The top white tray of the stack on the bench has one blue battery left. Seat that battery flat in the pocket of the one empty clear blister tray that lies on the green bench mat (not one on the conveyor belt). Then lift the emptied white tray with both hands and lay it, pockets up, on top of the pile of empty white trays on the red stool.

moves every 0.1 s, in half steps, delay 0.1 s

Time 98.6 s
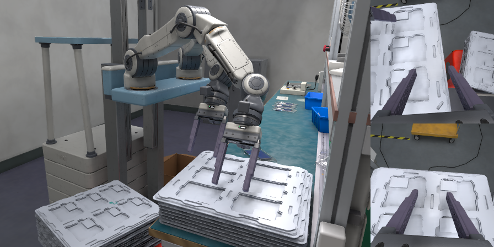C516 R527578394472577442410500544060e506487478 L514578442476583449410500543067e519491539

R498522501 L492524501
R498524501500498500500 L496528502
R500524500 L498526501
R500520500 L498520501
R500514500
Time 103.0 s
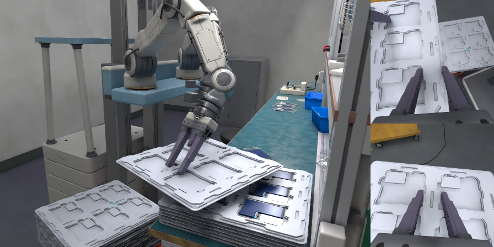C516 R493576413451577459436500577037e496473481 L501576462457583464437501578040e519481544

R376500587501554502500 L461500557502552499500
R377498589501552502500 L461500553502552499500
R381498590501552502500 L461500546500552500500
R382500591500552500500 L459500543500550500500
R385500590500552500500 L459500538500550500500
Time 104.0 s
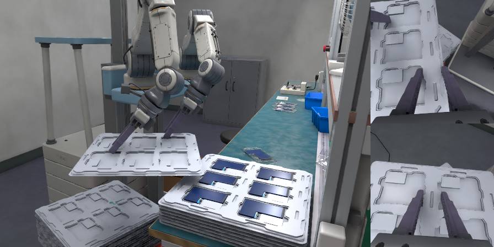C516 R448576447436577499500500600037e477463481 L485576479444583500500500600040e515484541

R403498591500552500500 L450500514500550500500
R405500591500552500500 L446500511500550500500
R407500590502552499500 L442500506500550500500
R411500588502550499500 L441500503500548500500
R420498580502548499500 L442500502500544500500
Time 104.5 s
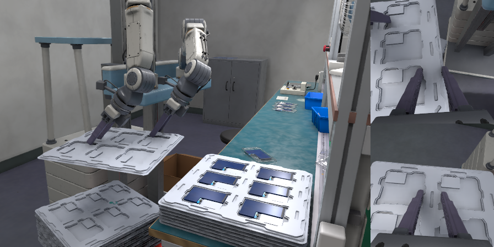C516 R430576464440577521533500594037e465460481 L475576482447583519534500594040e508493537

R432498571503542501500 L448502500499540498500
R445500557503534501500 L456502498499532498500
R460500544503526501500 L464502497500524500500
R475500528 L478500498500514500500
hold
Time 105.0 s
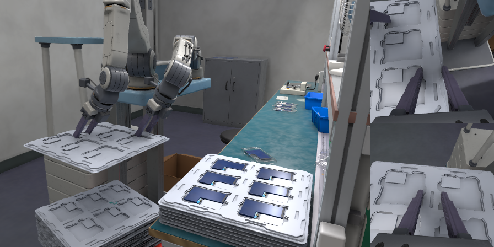C516 R417576477447577537557500582037e453459482 L466576482454583532557500582040e501509533

R496498506500504500500
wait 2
R500500500
hold
R500506500 L499506498
R500516500e498514501 L499516498e500506500
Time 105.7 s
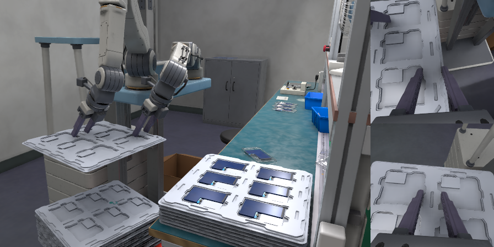C516 R415576478448576538560500580037e452459482 L464576482455583534560500580040e500513533

R500528500e498528501 L499530498e501522502
R500542500e499544503 L499544498e501536502
R501554502e500554500 L499556498e500550500
R501568502e497564493 L499568498e500558500
R501568502e498564494 L500568500e500560500
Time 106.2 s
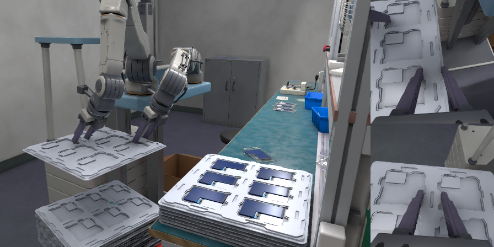C516 R415583478448576538560500580037e452465482 L464583482455583534560500580040e500518533

R500568500e498564494 L499566498e500560500
R500560500e498558501 L499558498e500556500
R500558500e498558501 L501558497e500556500
R500556500e499556503 L501556497e500554500
R500556500e499558503 L501558497e502554499
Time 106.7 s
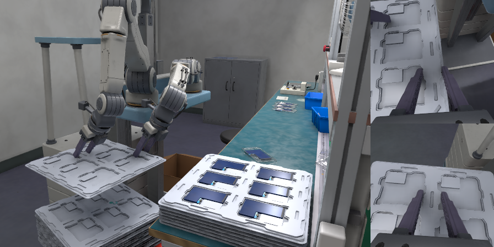C516 R415595478448576538560500580037e452477481 L464595482456583534560500580040e499530533

R500558500e500558500 L501560497e502556499
R501558502e498558501 L499558498e500554500
R501558502e498558501 L500558500e500554500
R501560502e498558501 L500558500e500554500
R500560500e498558501 L499558498e500556500
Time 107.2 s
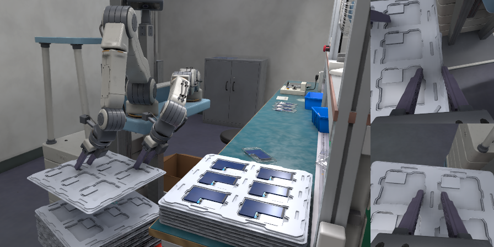C516 R415606478448576538560500580037e452488481 L464606482455583534560500580040e500541533

R500558500e498558501 L499558498e500556500
R500556500e499556503 L499556498e500554500
R500556500e499556503 L499556498e500554500
R500556500e499558503 L499558498e500554500
R500558500e499558503 L499558498e500556500
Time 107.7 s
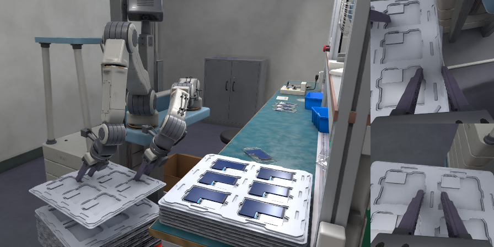C516 R415617478448576538560500580037e452499481 L464617482455583534560500580040e500552533

R500556500e500558504 L499556498e500554500
R501550502e500552511 L501550497e501552502
R501538502e500542511 L501538497e501540502
R501524502
hold
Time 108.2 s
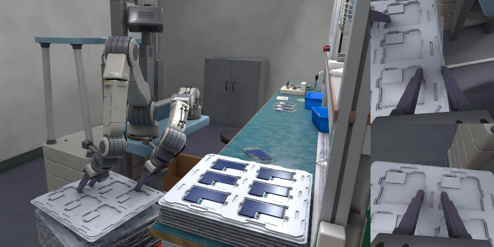C516 R415627478448576538560500580037e452509482 L464627482455583534560500580040e500562533

L499504498
hold
hold
hold
R500518500 L499518498
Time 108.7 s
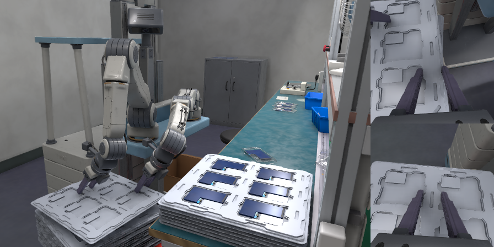C516 R415627478448576539560500580037e452511482 L464628482456583534560500580040e500565533

R500534500 L499534498
R500544500 L499546498
R500544500 L500544500
R500536500 L502536499
R500530500 L500530500
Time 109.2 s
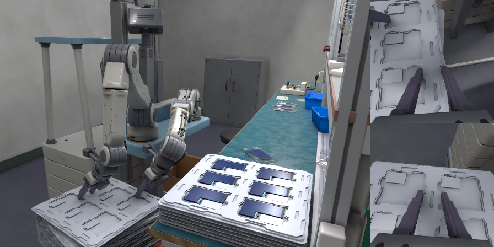C516 R415633478448576539560500580037e451515478 L464634482455583534560500580040e500568533

R500524500 L501524497
R500518500499502498500 L501518497
R501512502 L500512500
L500510500
hold
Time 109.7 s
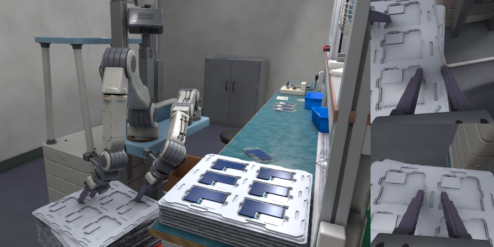C516 R415637478448576538560500580037e451518475 L464637482455583534560500580040e500571532

hold
hold
R501504502 L500504500
R501500502 L500500500500498500510
L500498500500498500508
hold
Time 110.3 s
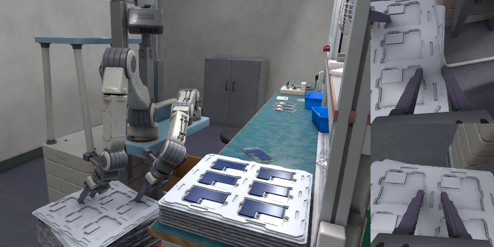C516 R415637478448576539560500580037e451518475 L465637482455583534560500580049e500571532

hold
L498498501
L498490501
L498476501500500500509
L500458500
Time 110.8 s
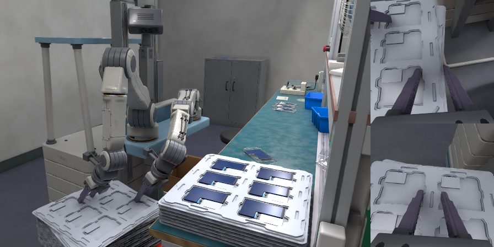C516 R415636478449577539560500580037e451517475 L464636482455583533559500580048e500569533

L500442500
R502502504500504500500 L500430500
R505502507502508499500 L500424500
R508502510502516499500 L500434500
R510502513500522500500 L501448502
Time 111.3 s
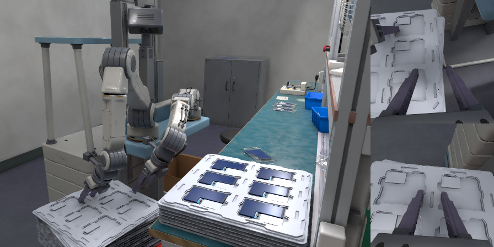C516 R416636479449576540562500579037e451517475 L464625482455583533559500580058e500562533

R510502513499522498500 L501468502
R509502511499520498500
hold
R504502505 L500498500
hold
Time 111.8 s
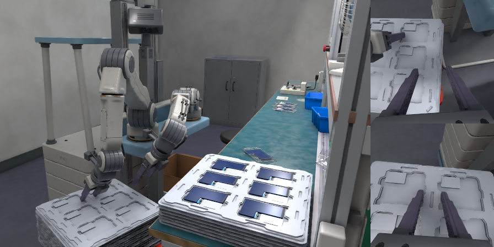C516 R417636481454577545570500571037e450518475 L464619482455583533559500580058e500559534

hold
hold
R501502502500500500510
R501498502500500500507
R501490502
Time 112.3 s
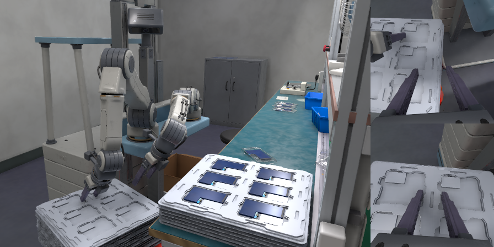C516 R417637481455577545571500570046e450518475 L464619482455583533559500580058e500559534

R500476500500500500510
R500458500
R500442500
R500430500
R500424500
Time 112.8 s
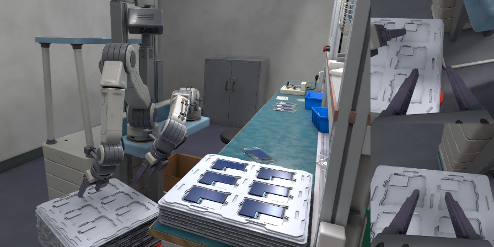C516 R417630481455577545571500571054e450514479 L464619482455583533559500580058e500559534

R500434500
R501448502
R501468502
hold
hold
